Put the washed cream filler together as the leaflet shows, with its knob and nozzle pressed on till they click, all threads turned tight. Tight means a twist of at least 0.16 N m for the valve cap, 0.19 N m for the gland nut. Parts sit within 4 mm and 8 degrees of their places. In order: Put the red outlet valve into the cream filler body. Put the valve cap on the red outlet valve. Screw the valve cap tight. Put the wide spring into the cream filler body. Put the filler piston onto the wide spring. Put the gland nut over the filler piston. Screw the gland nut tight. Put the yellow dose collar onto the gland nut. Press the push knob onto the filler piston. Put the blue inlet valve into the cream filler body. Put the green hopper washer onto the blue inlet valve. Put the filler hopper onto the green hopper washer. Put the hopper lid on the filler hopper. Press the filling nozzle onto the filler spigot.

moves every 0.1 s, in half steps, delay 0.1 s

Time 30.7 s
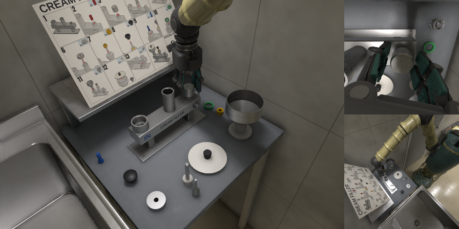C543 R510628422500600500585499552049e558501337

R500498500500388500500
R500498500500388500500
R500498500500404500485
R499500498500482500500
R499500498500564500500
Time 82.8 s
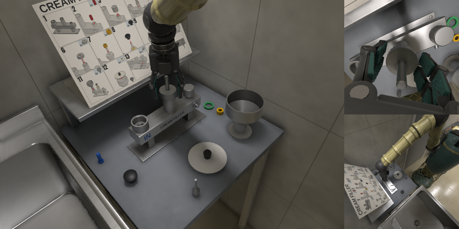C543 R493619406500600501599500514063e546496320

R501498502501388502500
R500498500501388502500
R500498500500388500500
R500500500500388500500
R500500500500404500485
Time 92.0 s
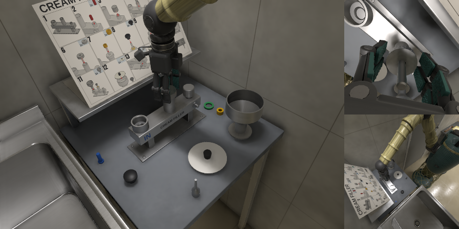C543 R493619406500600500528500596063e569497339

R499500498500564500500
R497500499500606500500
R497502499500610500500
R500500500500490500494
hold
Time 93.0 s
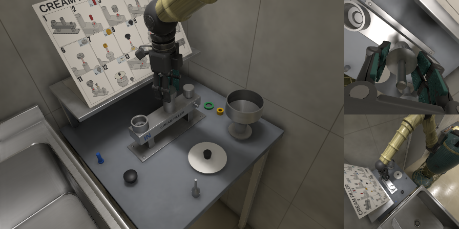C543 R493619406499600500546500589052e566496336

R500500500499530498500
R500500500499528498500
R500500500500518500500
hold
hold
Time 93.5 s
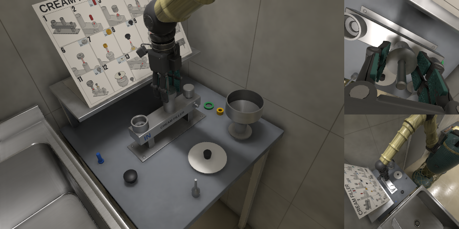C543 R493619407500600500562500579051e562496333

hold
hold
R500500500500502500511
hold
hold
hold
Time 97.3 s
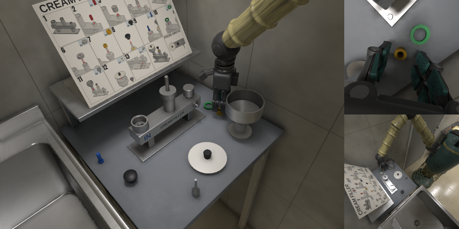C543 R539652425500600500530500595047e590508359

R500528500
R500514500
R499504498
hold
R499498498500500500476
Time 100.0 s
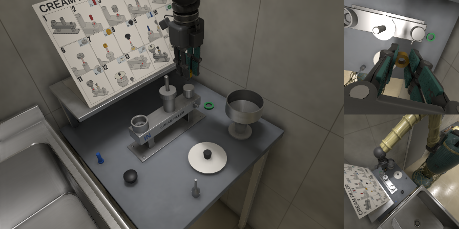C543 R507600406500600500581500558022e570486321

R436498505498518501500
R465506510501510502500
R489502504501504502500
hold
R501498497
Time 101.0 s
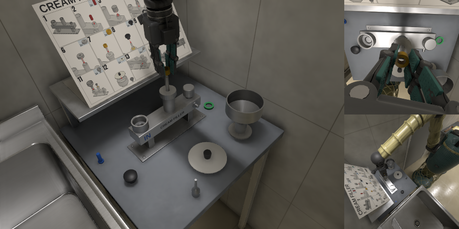C543 R493597406500600500589500546022e559489320

R500500500
hold
hold
R500508500
R500514500
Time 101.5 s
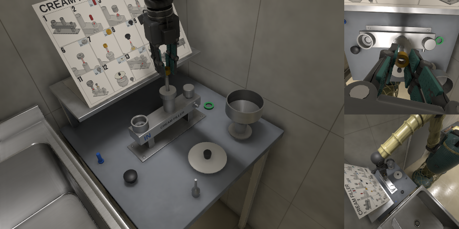C543 R493597407500600500589500546022e559489320

R500518500
R499522498
R499532498
R500542500
R500544500
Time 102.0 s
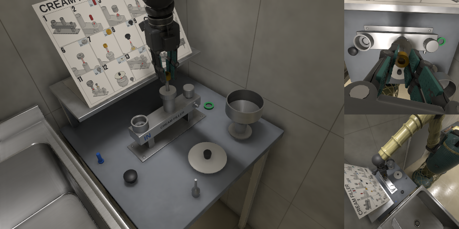C543 R493603407500600500589500546022e558491322

R499542498
R499532498
R500522500
R500510500
hold
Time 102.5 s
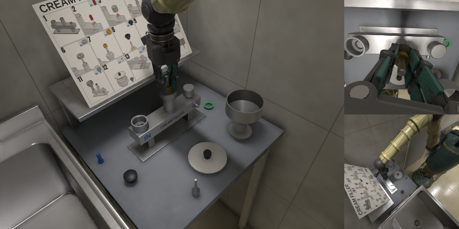C543 R493613407500600500589500546022e556494325

hold
R499500498500500500517
hold
R500500500
hold
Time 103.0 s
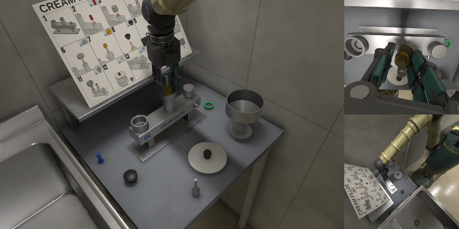C543 R493614406500600500589500546040e555494325

R500482500
R500448500
R502430493
R503434480500500500503
R500458464500500500505
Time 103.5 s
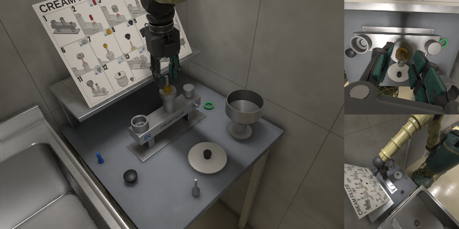C543 R493605406500600500589500546040e558491322

R494482447
R484504431499500498505
R470520420
R456534418500500500504
R451542420
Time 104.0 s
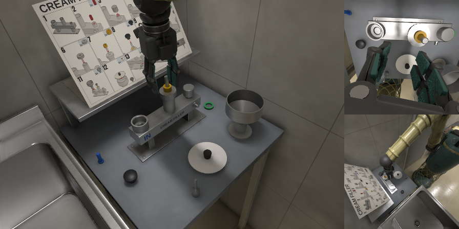C543 R490601391500600500589500546050e557486311

R449548422500500500505
R449554427
R448560429498500501504
R448564436
R452570441
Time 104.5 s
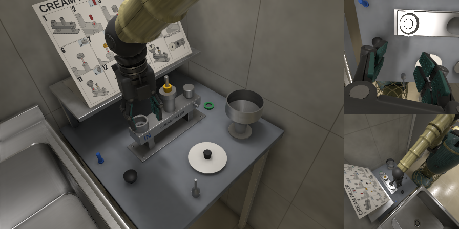C543 R477615371500600500589500546064e546488302

R457578445
R462584452
R468590463
R476586474501500502503
R486574484
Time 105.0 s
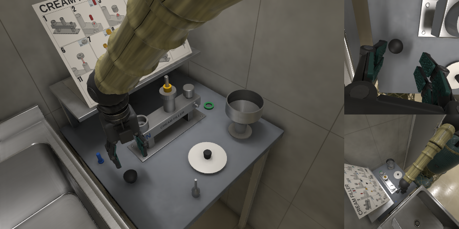C543 R466637358500600500589500546064e532497300

R495548491
R499520496
hold
hold
hold
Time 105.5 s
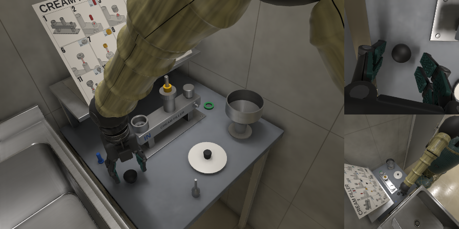C543 R464648356500600500589500546067e526502303

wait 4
R502498499
hold
hold
hold
R497524499500500500494
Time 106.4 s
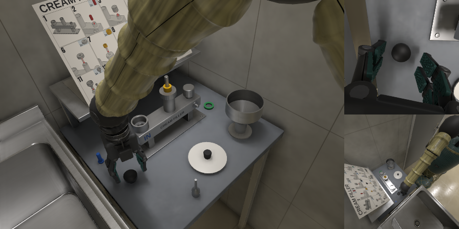C543 R464647356500600500589500546067e527502303

R497544499500500500491
R498548501
R500536500
R502518499
R499506498
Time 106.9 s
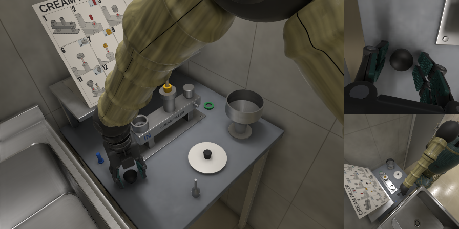C543 R463656356500600500589500546058e523507306

hold
R500500500500500500472
hold
hold
hold
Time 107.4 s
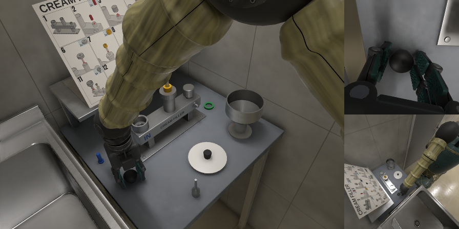C543 R463657356500600500589500546040e523507306

hold
hold
R503466501
R504432505
R508408512
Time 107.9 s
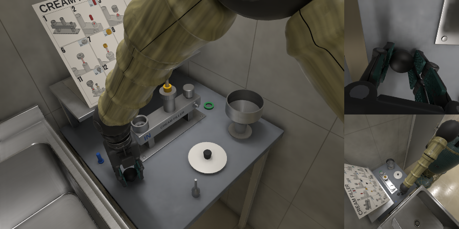C543 R464653356500600500589500546039e524506305

R514406521
R518406534
R524410545
R529414551
R532420555
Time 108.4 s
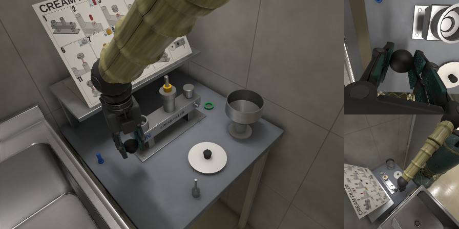C543 R469628364499600500589501546039e536494302

R536426560
R538430565
R538434567
R540438571
R542442572
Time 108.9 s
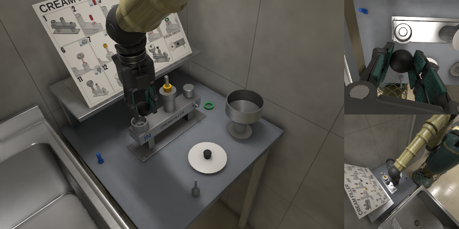C543 R478609381499600499589501546039e549488307

R546446575
R546452577
R544460578
R538478567
R531494553501500497500
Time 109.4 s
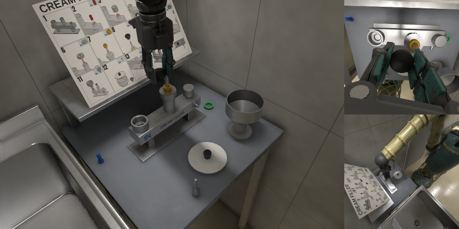C543 R490596401499600499589501546039e559487316

R517502530
hold
hold
hold
R499504498
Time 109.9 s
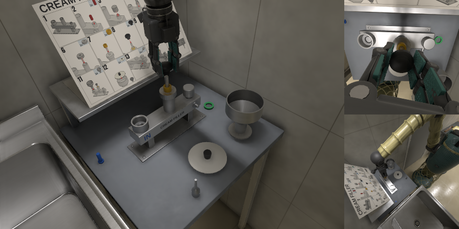C543 R493596407500600500589500546039e560489320

R499512498
R497516499
R497516499
R499518498
R502518499
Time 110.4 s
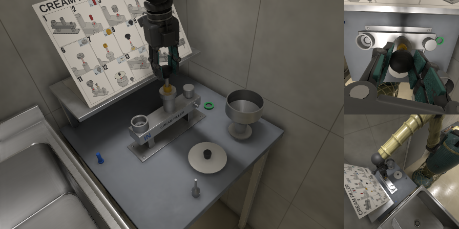C543 R493600406500600500589500546039e559490321

R500510500
hold
hold
hold
R500506500
R500514500
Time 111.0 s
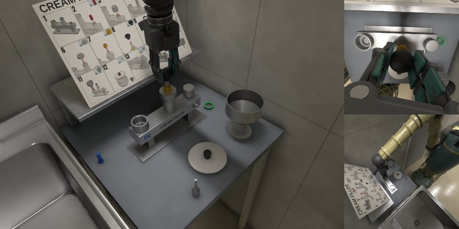C543 R493602406500600500589500546039e559490321

R499522498
R499528498
R500528500
hold
hold
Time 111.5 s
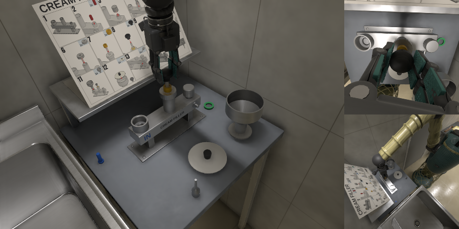C543 R493602406500600500589500546039e558490322

R500514500
R500502500499500498519
R502498499
hold
hold
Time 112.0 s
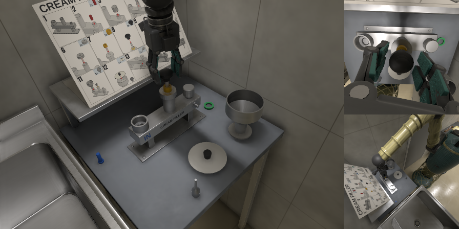C543 R493602407500600500589500546058e559490321

R497494499
R495470498500498500500
R490446491
R474446473503494501500
R456464458504488501496
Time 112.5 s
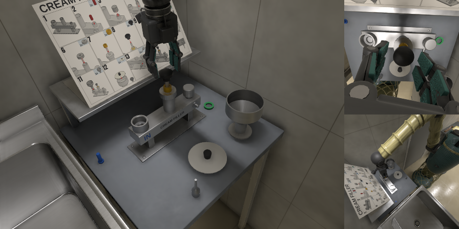C543 R492594405500600500588500547058e560489319

R440492449506486498500
R434516445506486498496
R431534442506484500500
R428542440506484500497
R427548443506484500500
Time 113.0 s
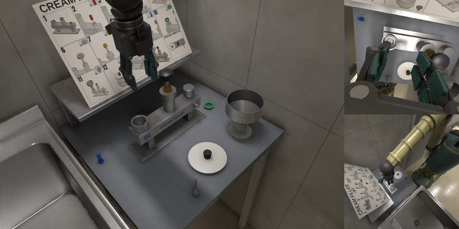C543 R475596391500600506581496559049e552488310

R428554445506482498500
R431560448506482498500
R432564452506484500496
R433568456506484500500
R435572461506484500500
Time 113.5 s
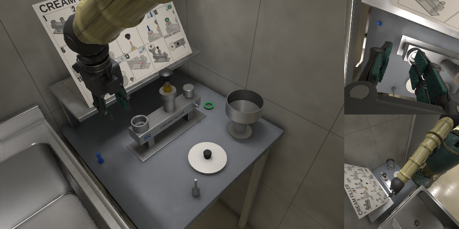C543 R456612377501599512571491570045e537494304

R437578467508484497500
R442582474508484497500
R447586481506484498500
R452586491506484498500
R465576502506486500500
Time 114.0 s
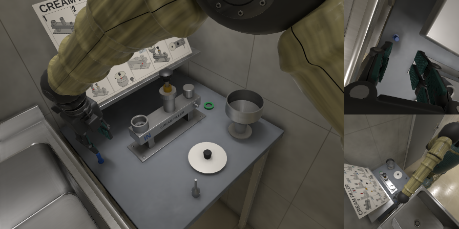C543 R441634370502598518559485579045e521507302

R477560506504488501500
R489532506
hold
hold
R501498497502500499500
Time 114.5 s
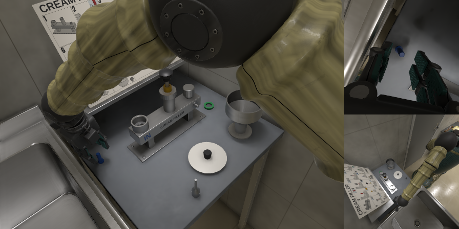C543 R436645372501598520553483583045e514516304

hold
R500500500
R501500502500500500491
R499512503
R499524504500500500484
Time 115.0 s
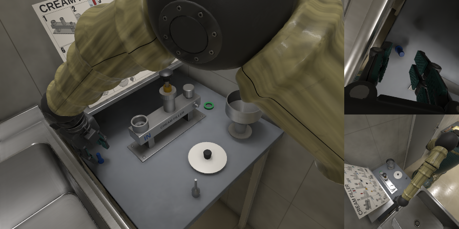C543 R436645372501598521553482583045e513516304

R498532507
R498530507
R499518503
hold
hold
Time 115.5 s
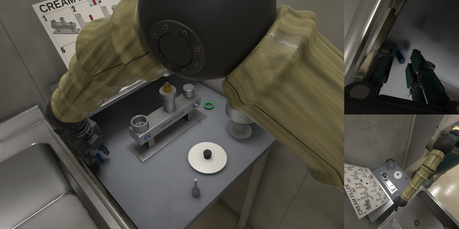C543 R436651373501598521553482583029e511520306

R500500500500500500478
hold
hold
hold
R500500500
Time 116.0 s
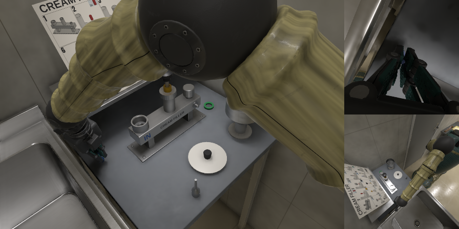C543 R436651373501598521553482583007e511520306

hold
hold
R509472490498504501500
R519444483496510501500
R534424477493516505500
R548422479491520505500
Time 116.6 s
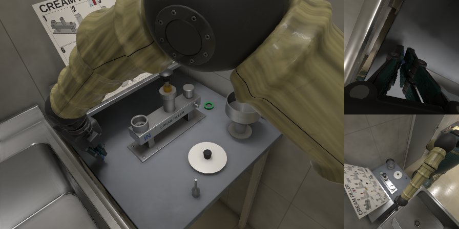C543 R438646371501598520556483581006e514515304

R560424490491524503500
R567428498490524501500
R572432506488524502500
R576436516488524502500
R580442527490524501500
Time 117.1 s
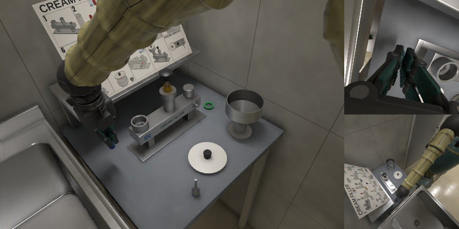C543 R453626369500599511572492569006e530499302

R577450537490524501500
R567462551490524501500
R551476561491522499500
R523496560493518498500
R500510547496514499500
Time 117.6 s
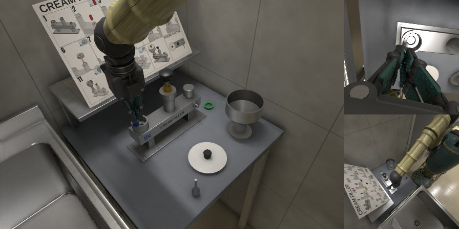C543 R472614380500600502586499552006e544492308

R490510525497506499500
R496502508
R502498499500500500500
hold
R498502501
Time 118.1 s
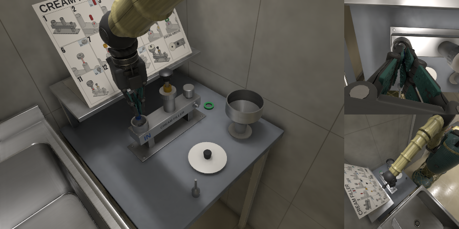C543 R471616386500600500589500547006e543495313

R498508501
R498512501
R500516500
R500520500
R500528500
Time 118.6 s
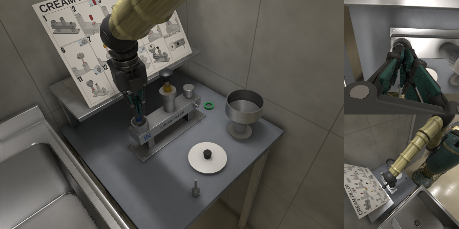C543 R471618386500600500589500546006e542496314

R499534498
R499532498
R500524500
R500510500
hold
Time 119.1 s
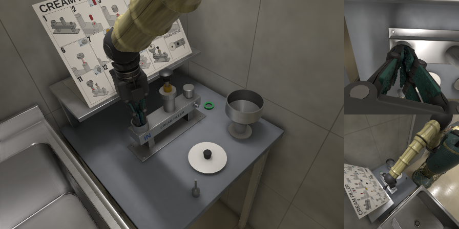C543 R471626387500600500589500547006e539499317

hold
hold
R499500498500500500520
hold
hold
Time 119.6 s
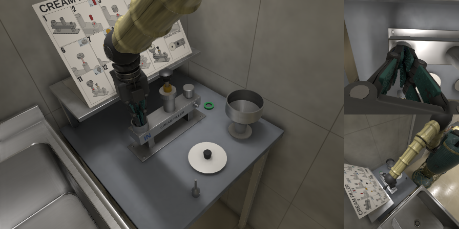C543 R471626386500600500589500547012e539499317

hold
R503494501
R512470498
R527446497500498500507
R549436500500496500500
